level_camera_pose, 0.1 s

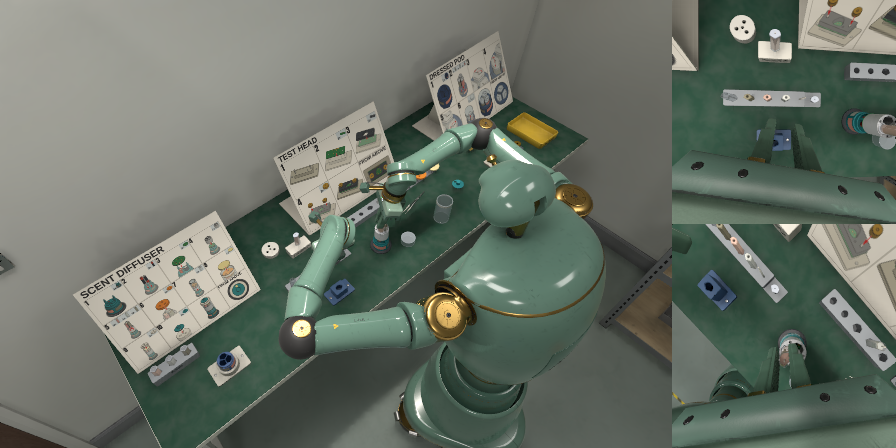R 75 1097 838, -27 96 -4, -16 0 99, 14. L -79 1086 721, -16 94 31, 89 0 46, 24. Base. Camera 2090, -4 79 61, 100 6 0
R519774460473596496484500599014 L480772430484594531589500546024 B500500500

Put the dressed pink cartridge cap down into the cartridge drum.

R519776460473596496484500599007
